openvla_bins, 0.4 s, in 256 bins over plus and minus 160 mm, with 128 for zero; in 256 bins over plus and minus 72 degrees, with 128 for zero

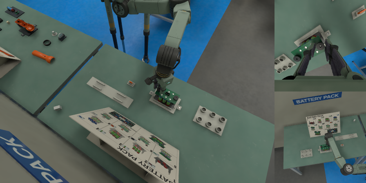R 115 -17 737, 3 44 90, -45 -80 41, 30. Base. Camera 757, -3 -44 -90

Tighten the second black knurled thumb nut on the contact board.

128 128 129 126 88 48 63 128 128 128
